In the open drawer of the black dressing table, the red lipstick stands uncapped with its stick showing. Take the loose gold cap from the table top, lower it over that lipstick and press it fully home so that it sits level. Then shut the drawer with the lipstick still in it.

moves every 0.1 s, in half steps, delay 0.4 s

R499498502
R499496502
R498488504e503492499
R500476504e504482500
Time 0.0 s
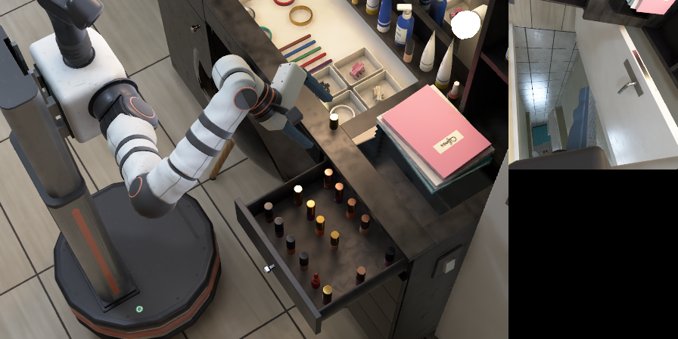C560 R511843464562576482539490592096e437836435

R500466504e505472498
R498458504e503464499
R499450502e497452501
R501446503e491444505
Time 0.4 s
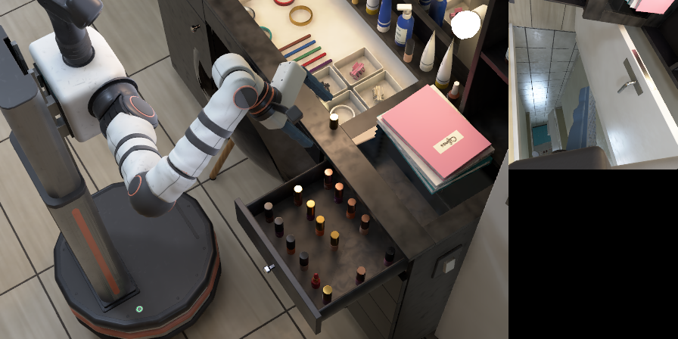C560 R511841464562576482539490592096e437834435

R500452504e497452503
R498456504e500458500
R501460503e503466499
R501460503e503466499
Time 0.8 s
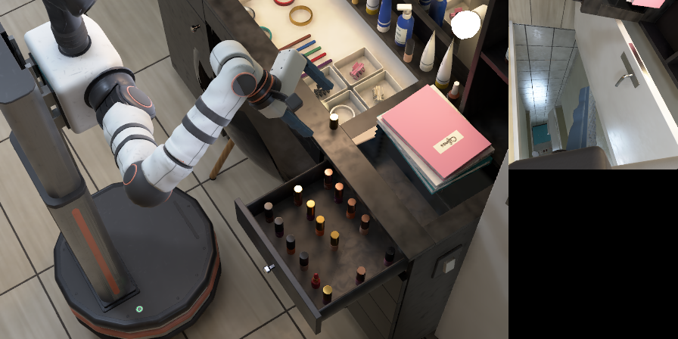C560 R511831464562576482539490592096e437825435

R499462502e503468497
R498464504e505470498
R498460504e503466499
R501458503e502462501
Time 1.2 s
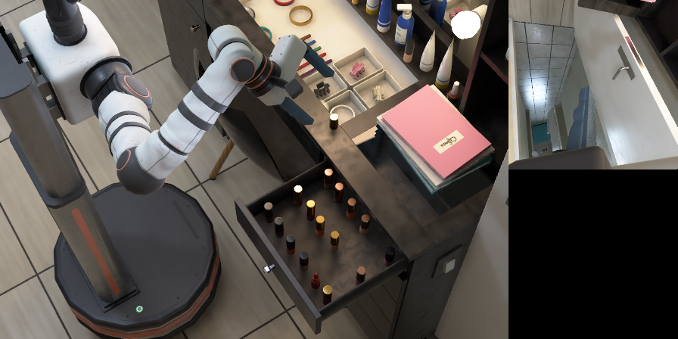C560 R511821464562576482539490592096e436814436

R500458504e502462501
R498460504e503464497
R499458502e503464499
R501458503e503464499
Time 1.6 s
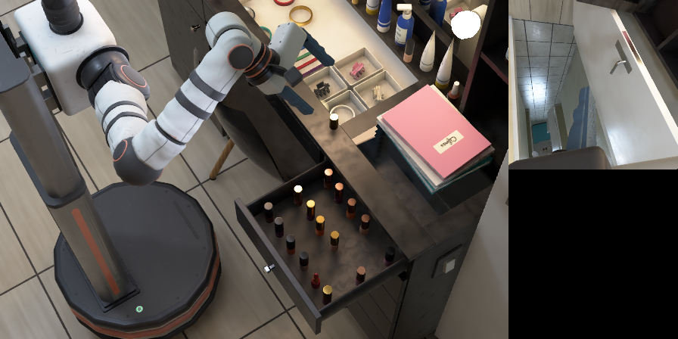C560 R511812464562576482539490592096e436806435

R500460504e503464499
R498462504e503466497
R498462504e503468497
R499466502e509476495
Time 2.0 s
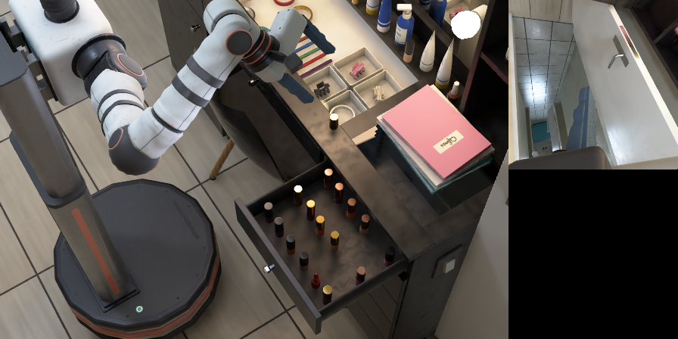C560 R511803464562576482539490592096e436796436

R499478502e514488493
R501488503e511496496
hold
hold
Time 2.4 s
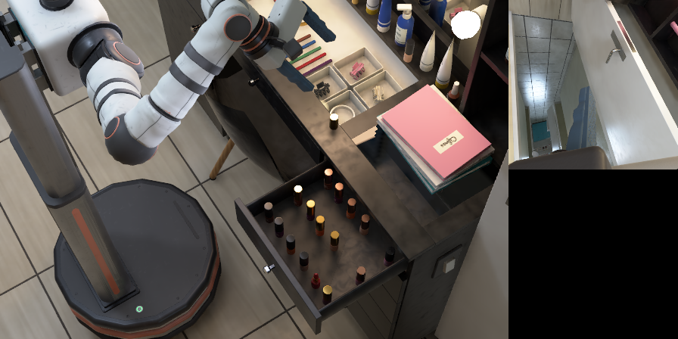C560 R511795464562576482539490592096e436788435

hold
R498498504
hold
R506504507502500501500
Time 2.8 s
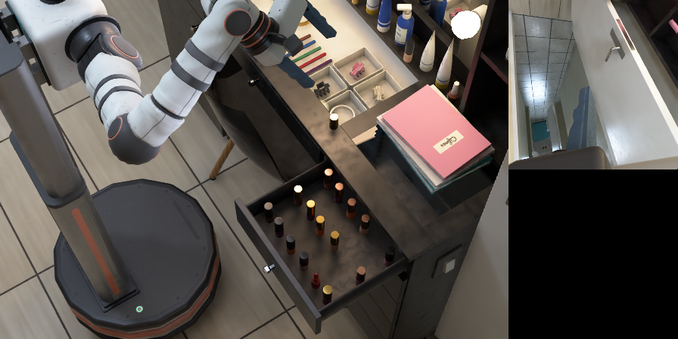C560 R511793464562576482539490592096e438786435

R518516515507498503500
R537534530517498506500
R556554545528496506500
R569570557536494508500
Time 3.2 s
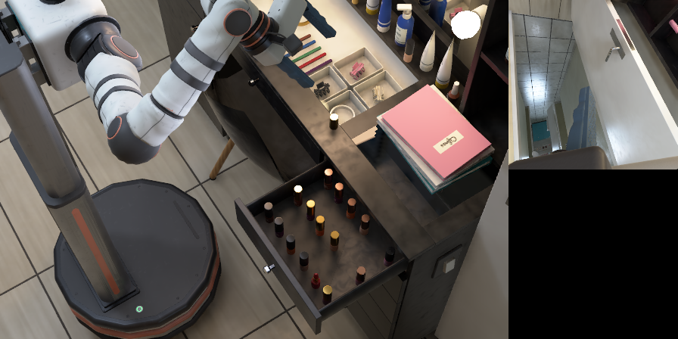C560 R511793464562576482539490592096e438786435

R572576565539494507500
R565576569540494505500
R558574570540494503500
R553576572544496500500
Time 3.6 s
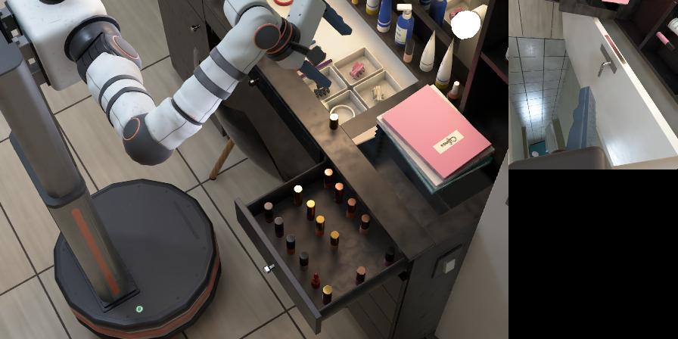C560 R521803471559581496537477590096e443789436

R548580574548496500500
R543580574551498499500e527574508
R539578570551502499500e516576509
R528576563551506499500e508572506
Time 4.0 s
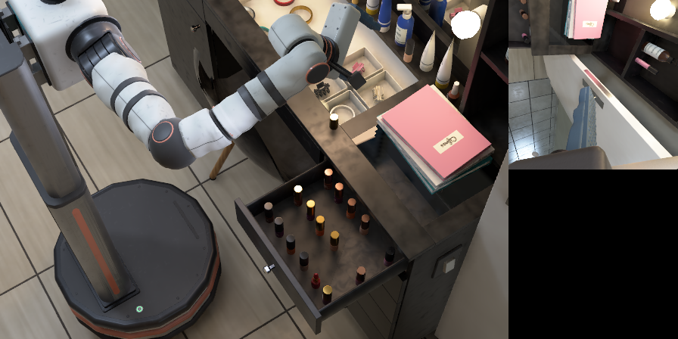C560 R535820486555580523536452580096e452796438

R521572556552510497500e498558504
R514570542552516497500
R511566529549520498500
R508564517547524499500
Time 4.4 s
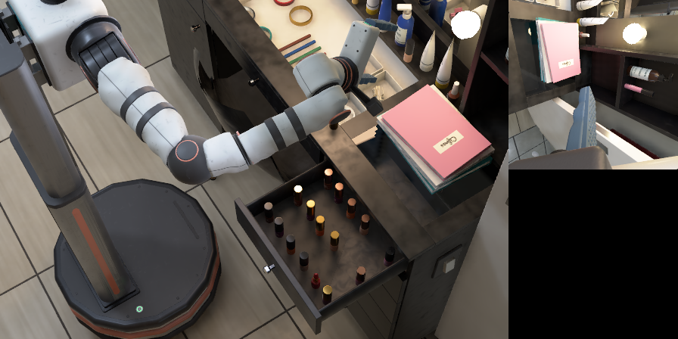C560 R544839501554566552537426556096e458813440

R505562509544528500500
R502564501539534502500
R498564495536536503500
R493564490534538507500
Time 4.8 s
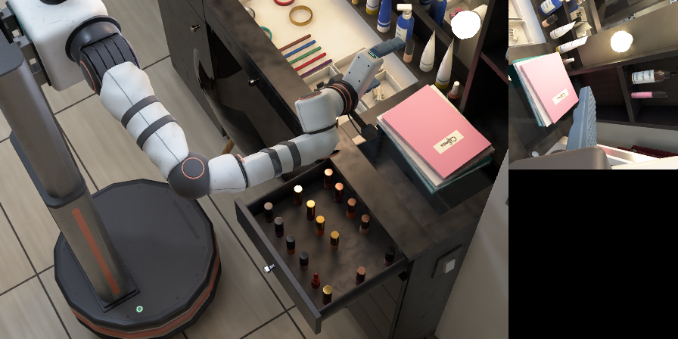C560 R547854509562543566541411519096e456828441

R491568487531540510500
R489570486527540512500
R487564490523536513500e472540533
R491538496512520508500
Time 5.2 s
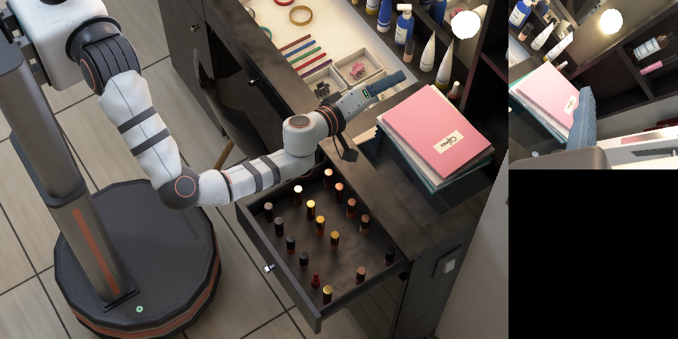C560 R548867508576527560543411485096e447848445

R496514498503506503500
R500502500
hold
hold
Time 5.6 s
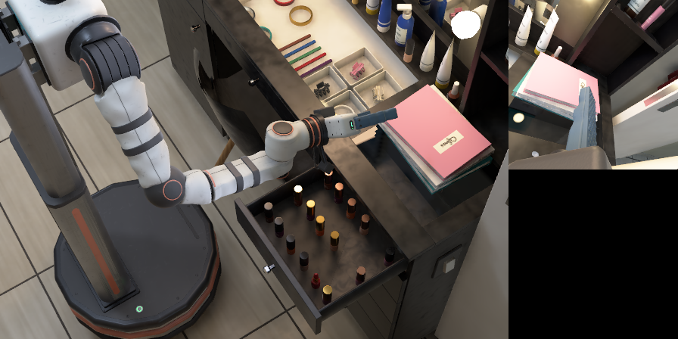C560 R545883505589523539541422452096e438862454

hold
hold
R498496505500500500500
hold
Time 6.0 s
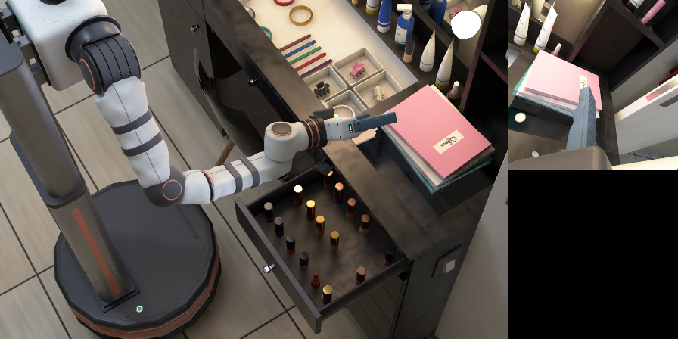C560 R546884505590523538541423451096e438863454

hold
hold
R494506504504504502500e483522523
R491522505508510506500e474534539
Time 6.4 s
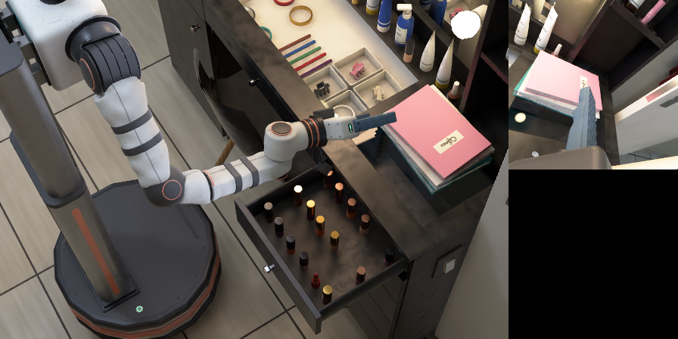C560 R545884505589523538541423451096e438863454

R485544513515520511500
R482558520521528516500
R480562526524532520500
R480560530522532523460
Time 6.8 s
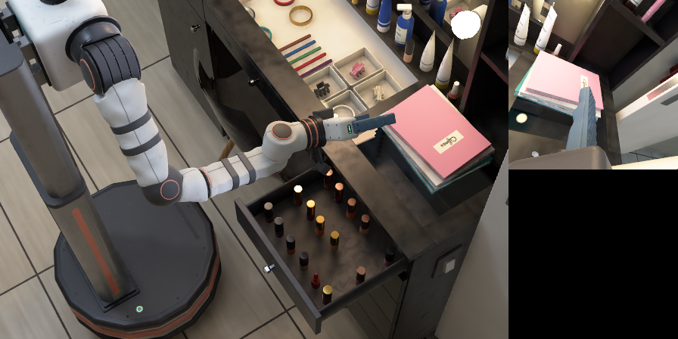C560 R545884505590523538541424450096e436865456

R480556535520530529460
R480554539518526532460
R478550545517522536474
R474546548515520540500
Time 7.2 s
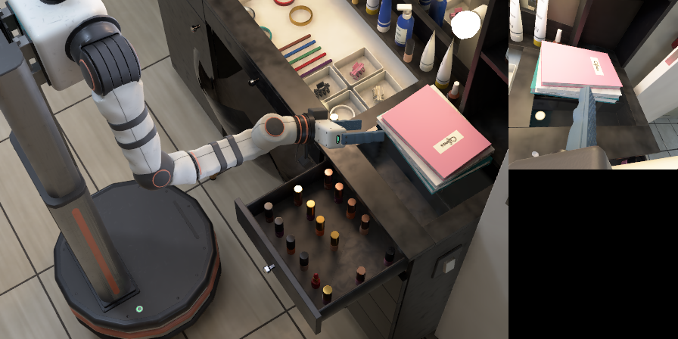C560 R541898509593531521536440429096e430873470

R471540549514516542500
R469536550513512543500
R466532551513508545500
R464528552513506545500
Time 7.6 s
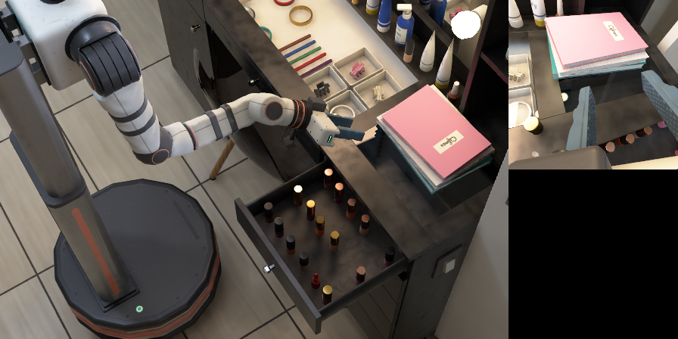C560 R536910518585552510534460415052e427877488

R462522551513504543500
R462516546512502541500
R470508533508500532500
R481504518503500519500
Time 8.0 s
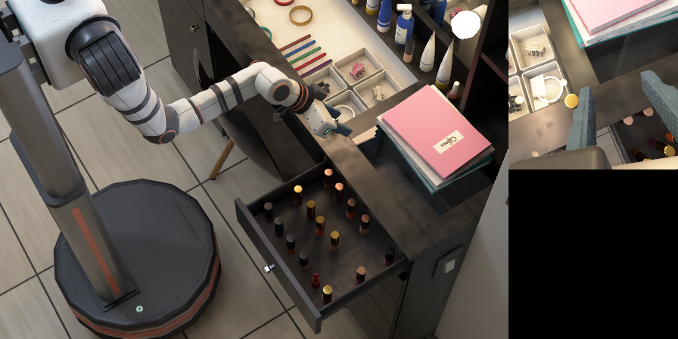C560 R529918530564576511536482408052e430876500

R490502507501500507500
hold
hold
R500498500500500500500
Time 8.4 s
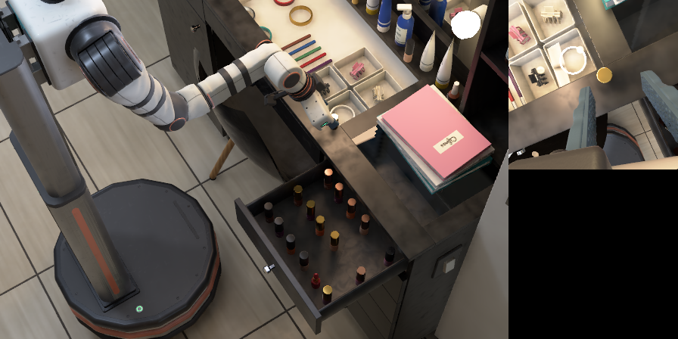C560 R522921538542589516537499407052e435874506

hold
R500502500
R509516500
R520530500
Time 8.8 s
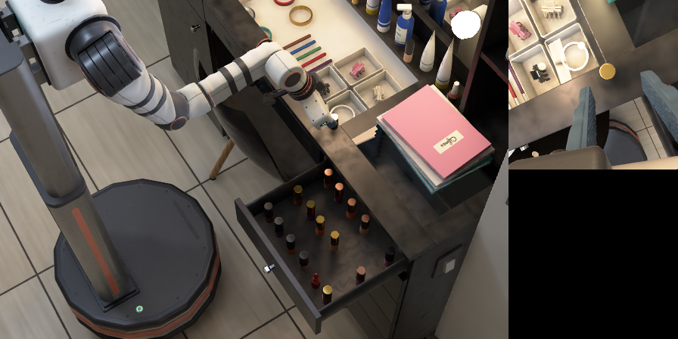C560 R522921539541590517537500407052e436874507

R524540500
R523544502
R518538499
R512526499498502499500
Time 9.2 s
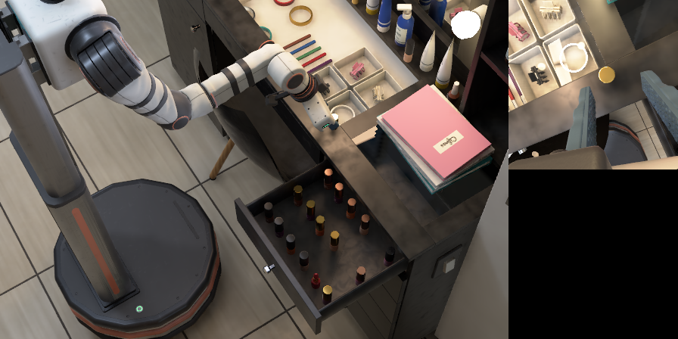C560 R524924539540590517537500407052e437873507

R505512498
R500502500
hold
R497500501500500500460
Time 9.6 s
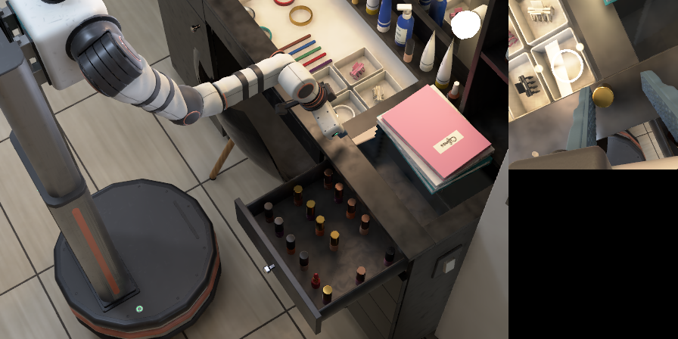C560 R529933539540590517537500407052e443871508

R497500501500500500460
R497498501501500498460
R497498501501500498468
R497498501500500500500
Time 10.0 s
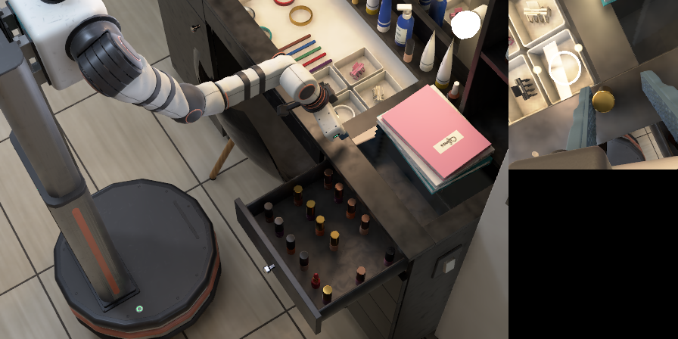C560 R529934538540590516537500407052e445870508

hold
hold
hold
hold
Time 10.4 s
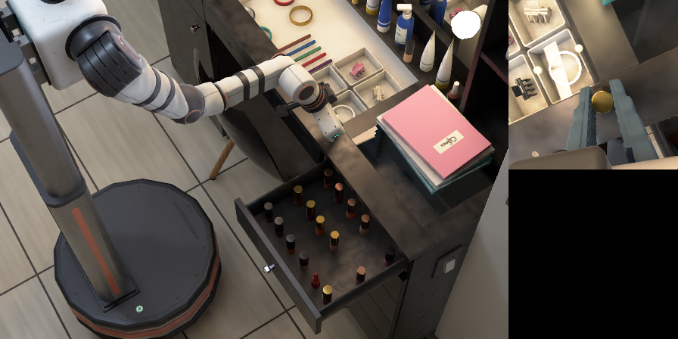C560 R529934538541590516537500407020e444870508

hold
R498500499
hold
hold
R498480499
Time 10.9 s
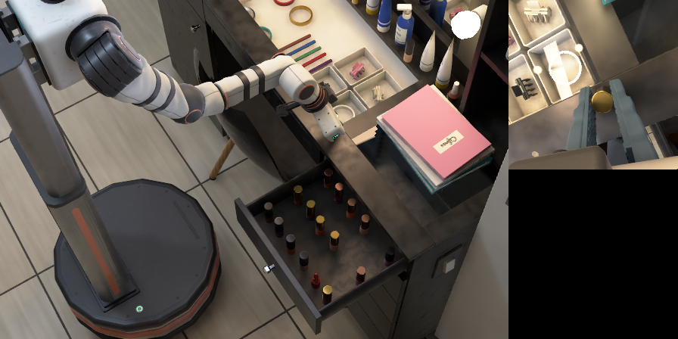C560 R529934538540590516537500407020e444870508

R497462497
R496452480500504500500
R494454460500510500500
R493472442500520500500
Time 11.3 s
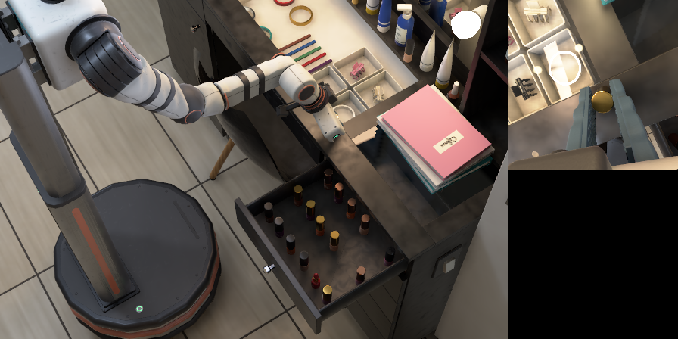C560 R529934538540590516537500407020e444870508

R493494429500530500500
R491504417500534500500
R488506409500534500500
R487506407497536501500
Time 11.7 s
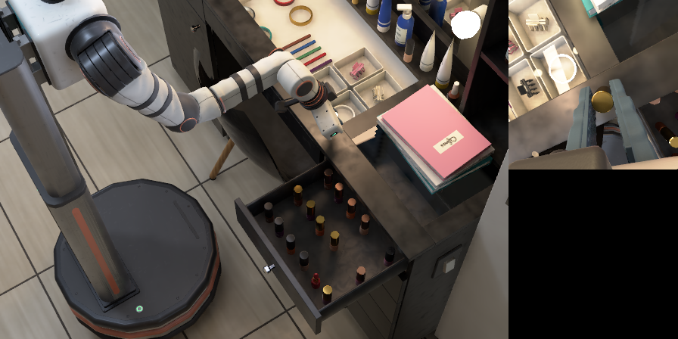C560 R528924532542590514531500405020e442872504

R488506405497536501500
R487506407500534500500
R487506407500534500500
R487506407497534501500
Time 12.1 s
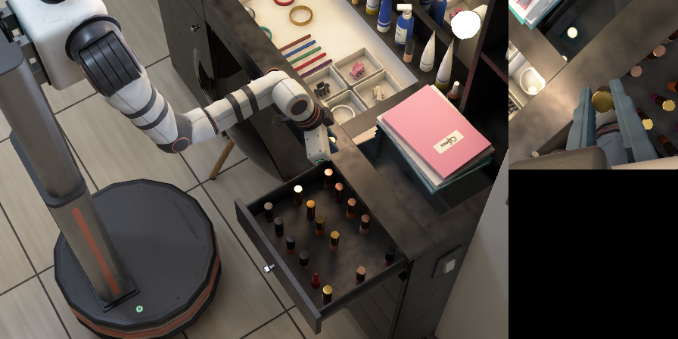C560 R526925513544590503505501400020e438875493

R487506407497534501500
R487506407498536499500
R486506406500536500500
R485506408499534502500
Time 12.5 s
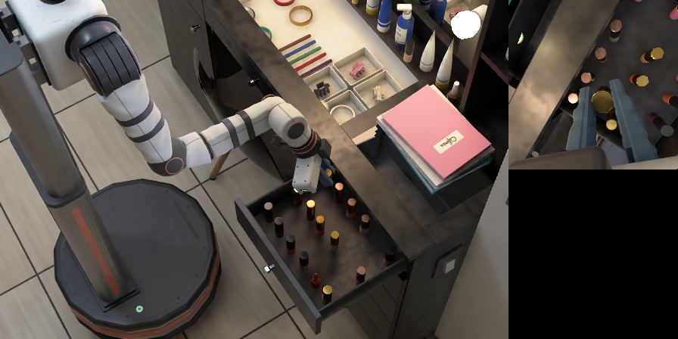C560 R524926494543590492481501402020e436874479

R485506408497534501500
R487506408498534499500
R487506413500534500500
R488506433499532502500
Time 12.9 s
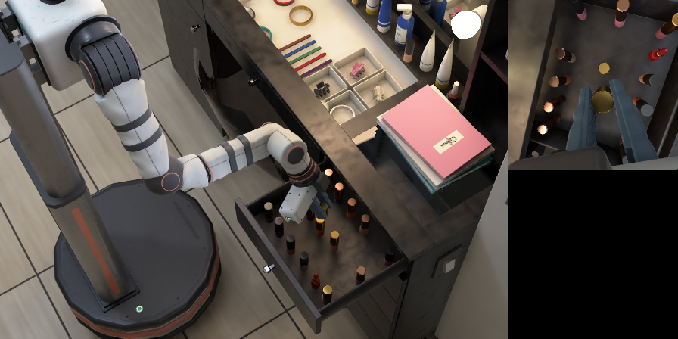C560 R521928470539590480452501412020e435870465

R492510455497526501500
R493528466498516499500
R495544472
R497546483
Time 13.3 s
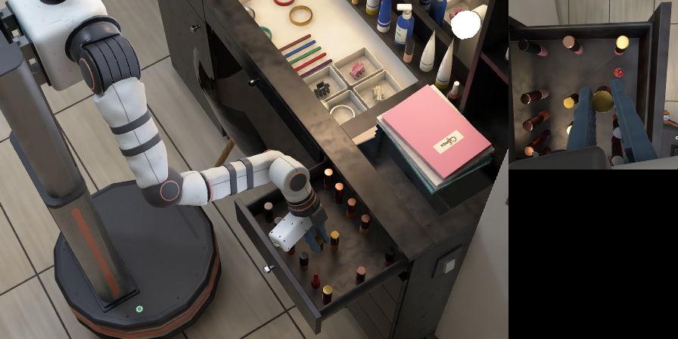C560 R518930450532590470431501428020e436863454

R497538497
R498520504
R498506504
hold
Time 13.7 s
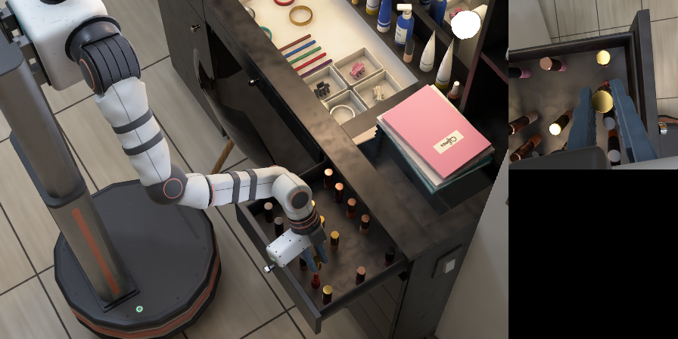C560 R518936443528590467424500435020e438864456

hold
R498510504
R498522504
R498528504499500502500
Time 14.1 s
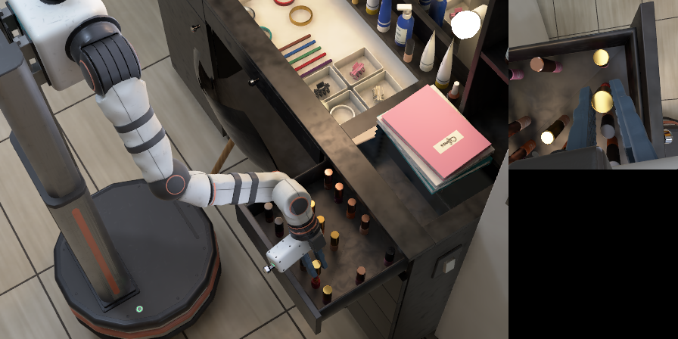C560 R517942442529590467424500435020e439866460

R498528504
R499524502
R499520502
R499516502
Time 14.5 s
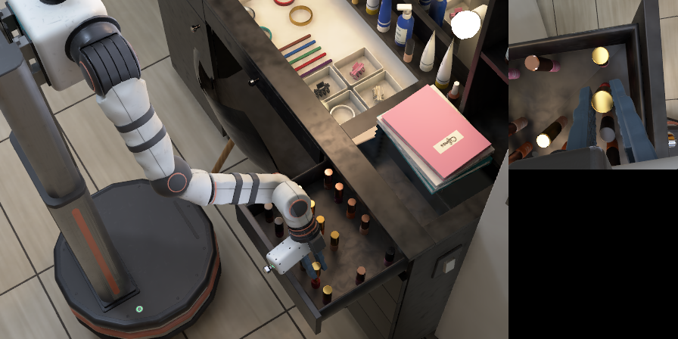C560 R517945442528590467424500435020e440867462

R497514501
hold
R499500502
hold
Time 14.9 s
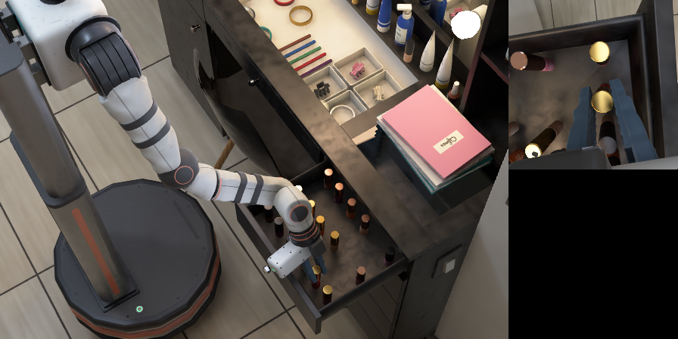C560 R517951442528590467424499435020e443868468

hold
R497506501501500498500
R497512501
R499512502
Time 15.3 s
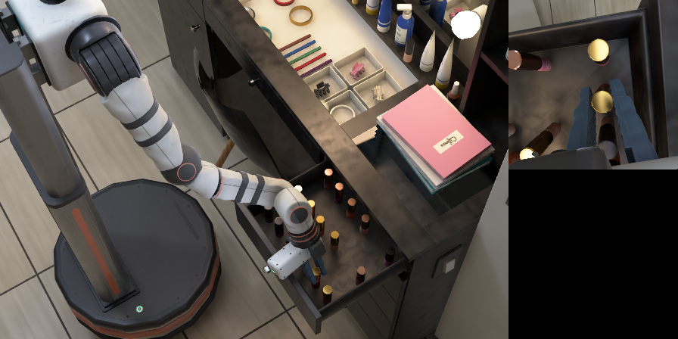C560 R517952442528590467424499435020e444868470

R499512502
hold
R497510501
R497504501
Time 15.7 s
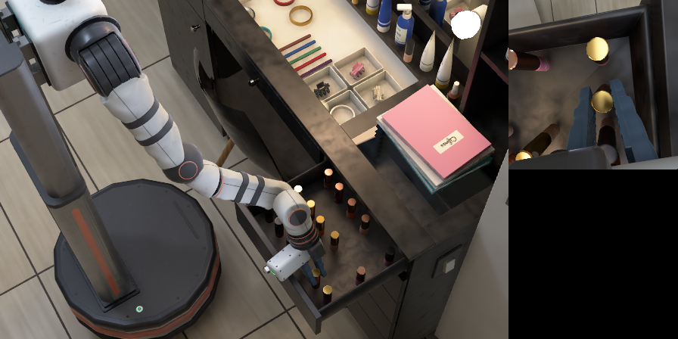C560 R517954442529590467424500435020e445869471

R497500501
R497496501
R497492503
hold
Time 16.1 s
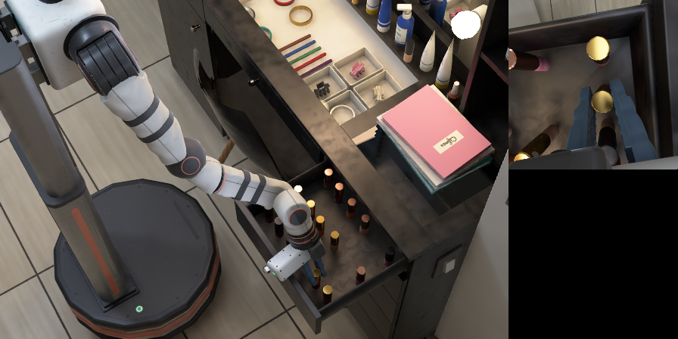C560 R517954442529590466424500435020e447868473

R497496501
hold
hold
R499500502
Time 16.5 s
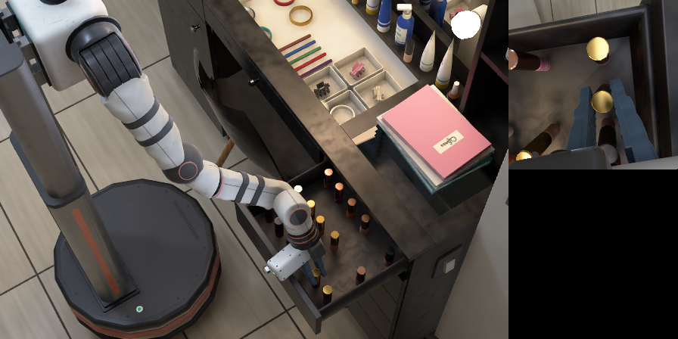C560 R517954442528590467424500435020e445869471

R499504502500500500510
R499504502500500500507
hold
hold
hold
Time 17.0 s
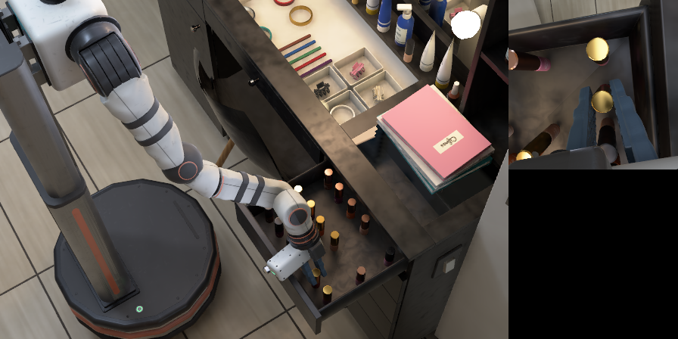C560 R517954442528590467424500435020e445869471

R501492503
R503486503
R501472503
R497458501
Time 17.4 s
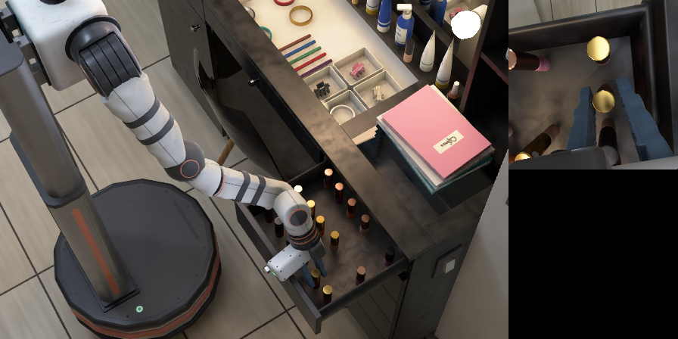C560 R517954442528590467424500435027e446868472

R485440504500498500500
R469430510500496500473
R439450519499490497500
R413480527499486497500
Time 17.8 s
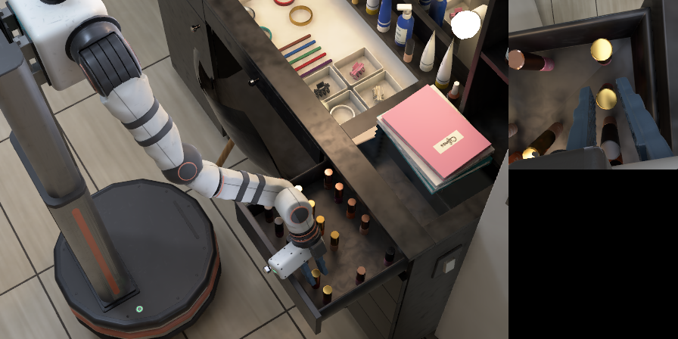C560 R518951443528590467424500435027e444868469

R405494532500486500500
R402496533500486500500
R403498531498484499500
R410504530499486497500
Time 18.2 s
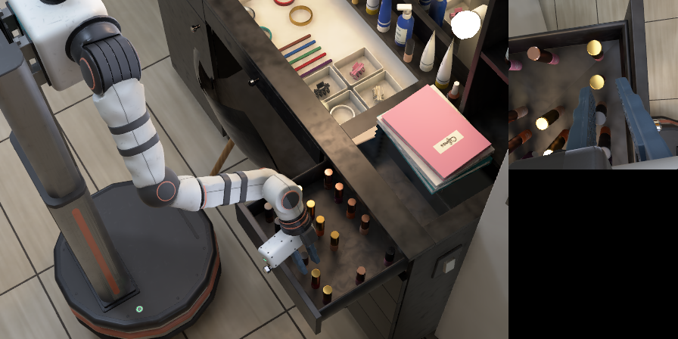C560 R511939445530589467426500432020e431864453

R432526524501490498500
R457548518500492500500
R483554512
R499548508
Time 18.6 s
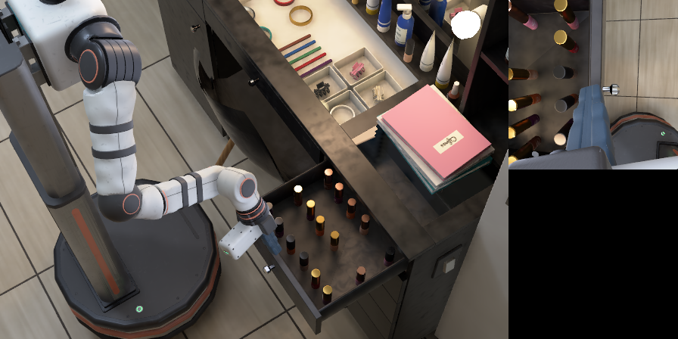C560 R489937452535589469434500425000e414858445

R500526504
R498506504
hold
hold
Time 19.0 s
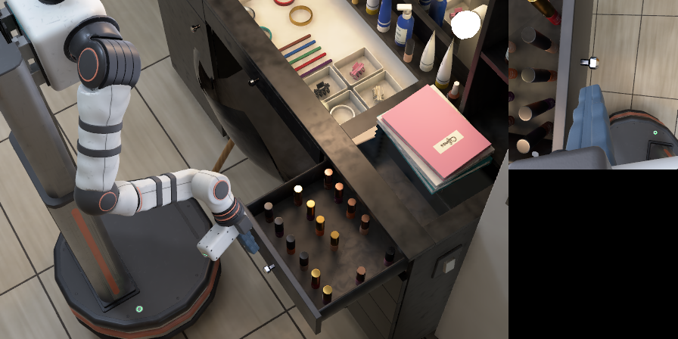C560 R479946455537588471439500421000e404863452

hold
hold
R502500501
R504500502
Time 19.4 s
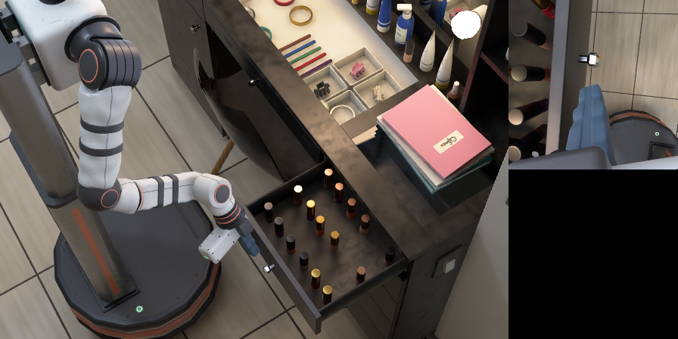C560 R479949456537588471439500421000e404865454

hold
hold
R499500502
hold
R504500506
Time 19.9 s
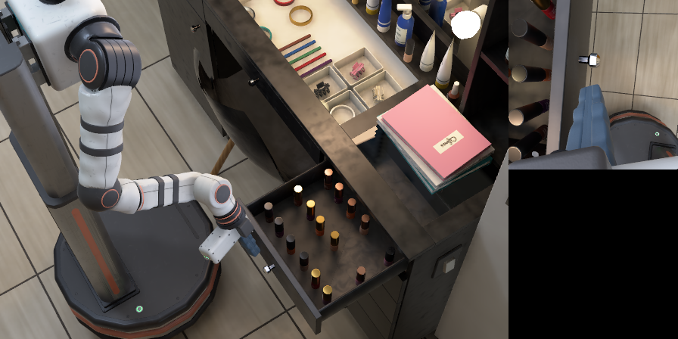C560 R479949456537588472439500421000e405865454

R514500513
R523502517
R529502519498496499500
R539500526499490497500
R552498535499482497500
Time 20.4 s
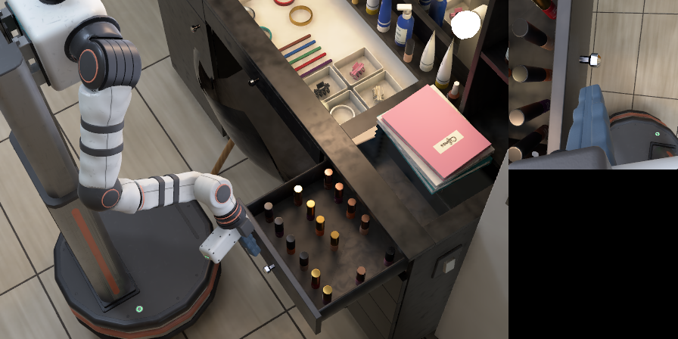C560 R480949456537588472439500421000e405865455

R567498546499474497500
R581498554499468497500
R586498557500466496500
R586498557500468496500
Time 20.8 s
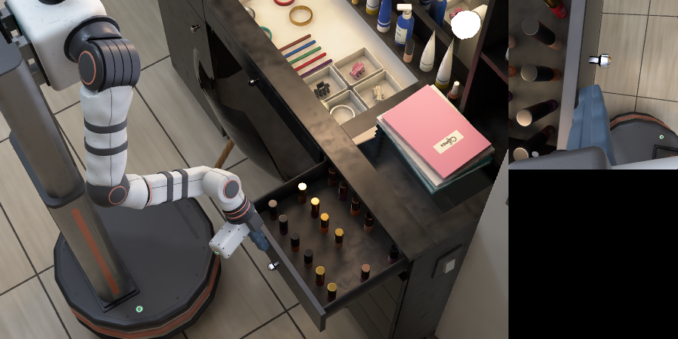C560 R486950460539588472441500419000e409869459

R586498557500468496500
R586496557498466495500
R583496555498468495500
R576496550500472496500
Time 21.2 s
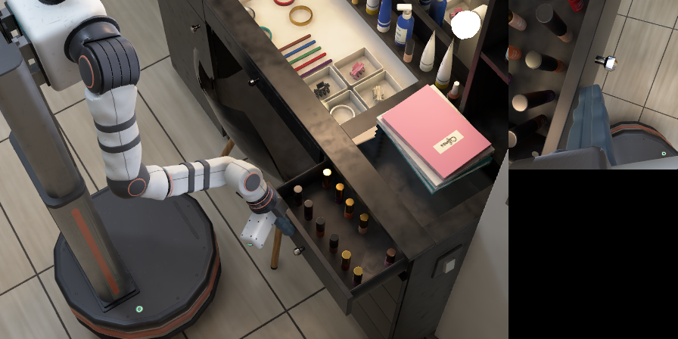C560 R500950468544587480458500409000e418873466

R564496542500476496500
R547498532499482497500
R531498523499488497500
R519496515
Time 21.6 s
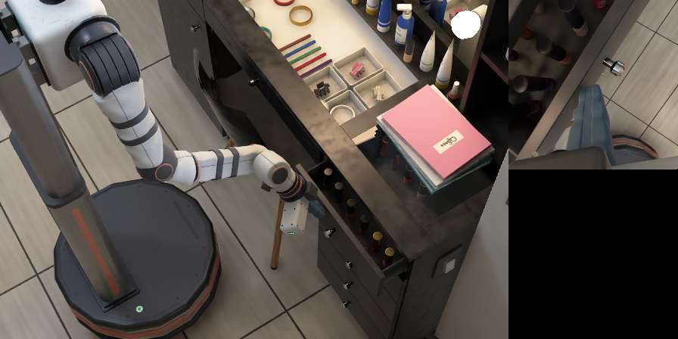C560 R521950482551586493485500401000e432875477

R515496511
R515498511
R513498510500500500500
hold
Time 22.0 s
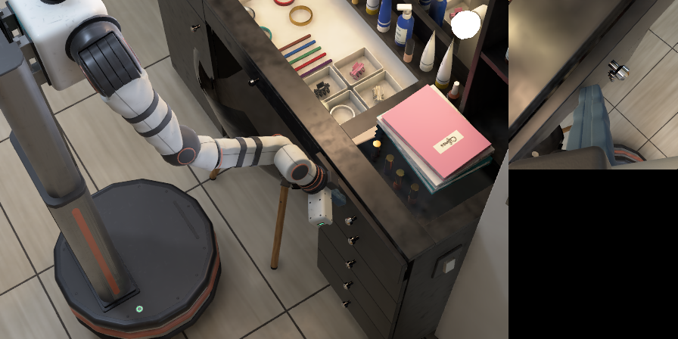C560 R532950489553585500500500400000e443873484

hold
R491496496
R475490487501500498540
R454478475500500500540
